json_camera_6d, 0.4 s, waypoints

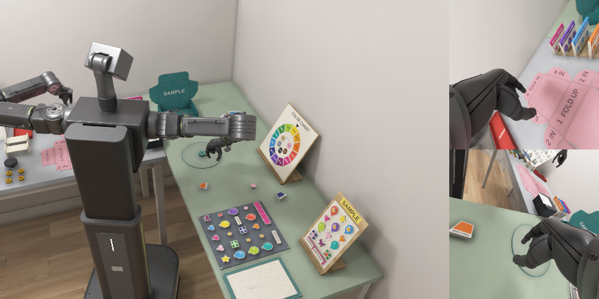R -50 37 1807, -4 77 64, -92 -28 28, 16, tips 13 19 105, 13 60 105, 5 37 62, -8 34 56, -18 33 50. L -739 -215 1886, -5 77 64, -4 63 -77, 23, tips 12 -14 105, 12 -64 106, 5 -36 62, -9 -34 55, -18 -33 50. Base. Camera 1265, 5 -77 -64
{"right": {"position": [-0.050, 0.037, 1.807], "rotation": [-0.394, 0.578, -0.715, -0.918, -0.282, 0.278], "gripper": 0.016, "thumb": [0.013, 0.019, 0.105], "index": [0.013, 0.060, 0.105], "middle": [0.005, 0.037, 0.062], "ring": [-0.008, 0.034, 0.056], "little": [-0.018, 0.033, 0.050]}, "left": {"position": [-0.739, -0.215, 1.886], "rotation": [0.998, 0.061, -0.002, -0.040, 0.635, -0.772], "gripper": 0.023, "thumb": [0.012, -0.014, 0.105], "index": [0.012, -0.064, 0.106], "middle": [0.005, -0.036, 0.062], "ring": [-0.009, -0.034, 0.055], "little": [-0.018, -0.033, 0.050]}, "base": [0.000, 0.000, 0.000]}

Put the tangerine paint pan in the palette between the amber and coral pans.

{"right": {"position": [-0.089, 0.126, 1.750], "rotation": [-0.083, 0.633, -0.770, -0.995, -0.093, 0.031], "gripper": 0.016, "thumb": [0.013, 0.019, 0.105], "index": [0.012, 0.059, 0.105], "middle": [0.005, 0.037, 0.063], "ring": [-0.008, 0.034, 0.056], "little": [-0.018, 0.033, 0.049]}, "left": {"position": [-0.739, -0.215, 1.886], "rotation": [0.998, 0.061, -0.002, -0.040, 0.635, -0.771], "gripper": 0.024, "thumb": [0.012, -0.014, 0.105], "index": [0.012, -0.064, 0.106], "middle": [0.005, -0.037, 0.062], "ring": [-0.009, -0.034, 0.055], "little": [-0.018, -0.033, 0.050]}, "base": [0.000, 0.000, 0.000]}
